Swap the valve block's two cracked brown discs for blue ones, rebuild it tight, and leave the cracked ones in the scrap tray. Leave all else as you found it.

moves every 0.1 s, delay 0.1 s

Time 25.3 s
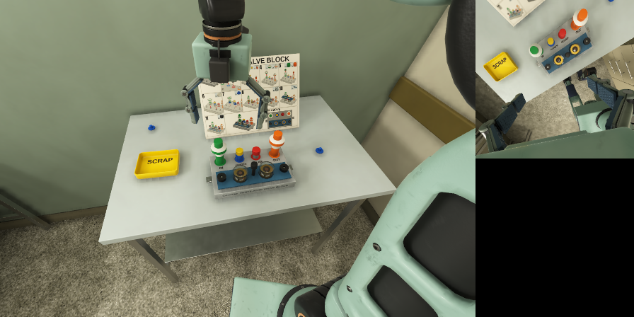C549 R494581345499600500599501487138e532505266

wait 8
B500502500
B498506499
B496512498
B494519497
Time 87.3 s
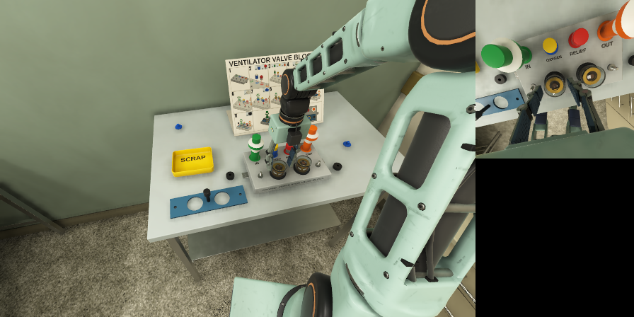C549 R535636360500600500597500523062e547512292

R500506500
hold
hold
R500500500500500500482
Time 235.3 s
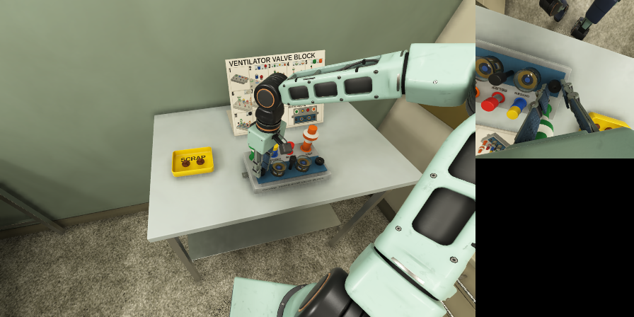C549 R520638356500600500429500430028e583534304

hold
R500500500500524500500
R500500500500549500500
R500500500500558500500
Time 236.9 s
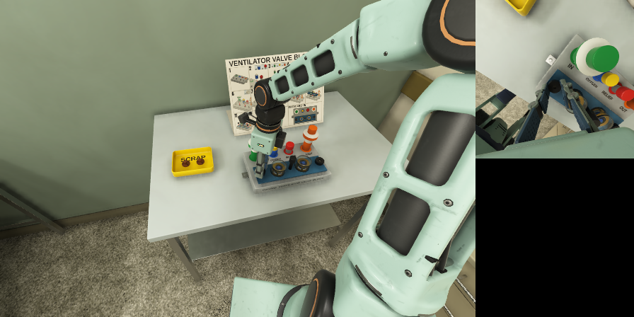C549 R520637356500600500560500580028e551514294

R500500501499559500500
R500500501499558500500
R500500501500558500500
R500500501500559500500e491498498
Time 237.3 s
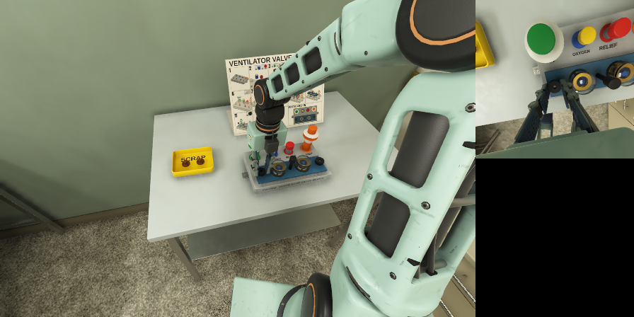C549 R520637356500600500600500505028e544512292

R500500501500559500500
R500500501500559500500
R500499501500559500500
R500499501500558500500
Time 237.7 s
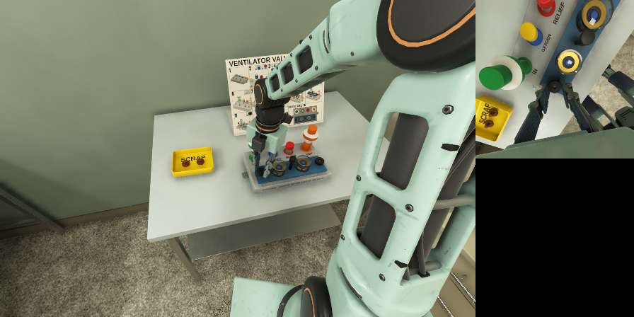C549 R520637356500600500567500426028e540512292

R500499501500559500500
R500499501500559499500
R500499501500559499500
R500499500500559499500
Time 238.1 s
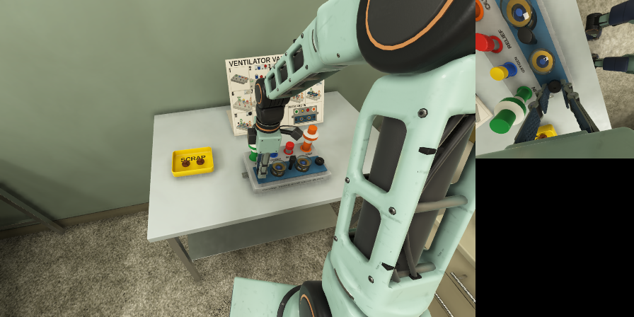C549 R520637356500600500486500401028e536511291

R500499500500559500500e494500499
R500499500500559500500
R500499500500555500500
R500499500500538500500
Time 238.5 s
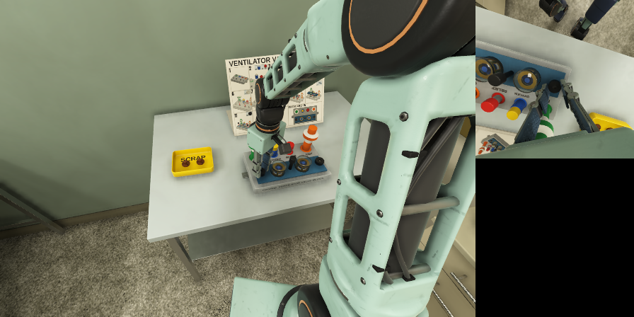C549 R520638356500600500416500446028e532511290

R500499500500518500510
R500499500500506500509
hold
hold
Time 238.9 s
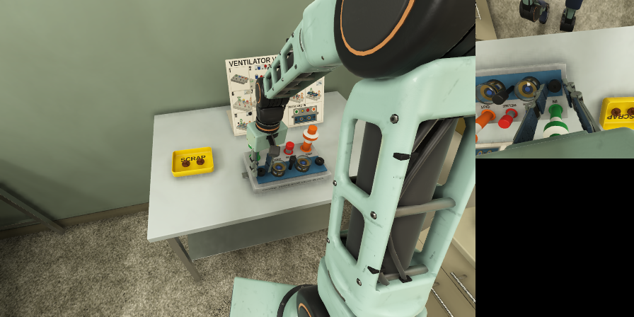C549 R520637356500600501408500461037e532511290

R500501500499496500500
R500500500500476500500
R500500500500454500500
R501500499500443500500
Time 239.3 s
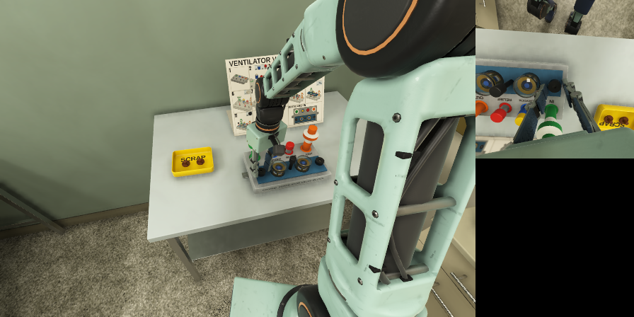C549 R520637356500600500427500432037e533511290

R500500500500441500500
R500500500500442500500
R500500500500441500500
R500500500500442500500
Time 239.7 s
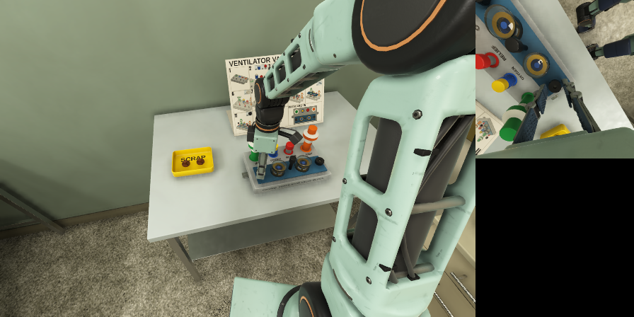C549 R520637356500600500506500400037e536511291

R500500500500442500500e513501503
R500500500500441500500
R501500500500441500500
R500500500500441500500
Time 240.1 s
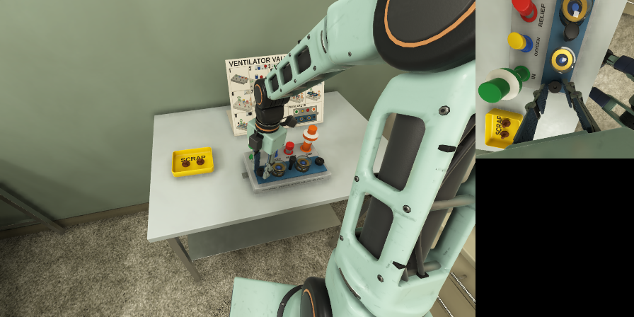C549 R520637356500600501586500450037e541512292

R500500500499441500500
R500500500499441500500
R500500500500441500500
R500500500500441501500
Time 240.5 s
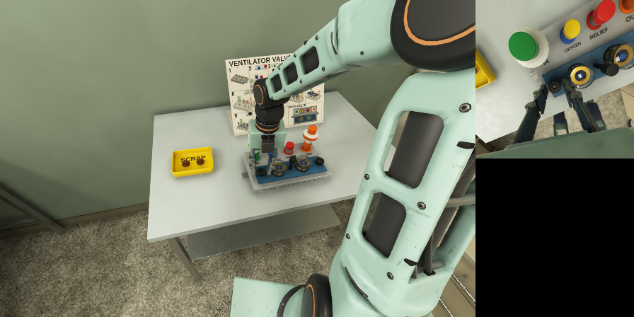C549 R520637356500600500597500524037e546513293

R500500500500442500500e516504503
R500500500500441500500
R500500500500442500500
R500500501500442500500
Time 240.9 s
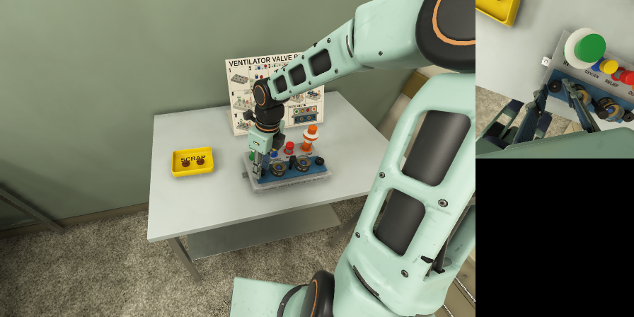C549 R520637356500600500543500590037e553514294

R500500500500441500500
R500500500500441500500
R500501500500442500500e522509506
R500501500500441500500
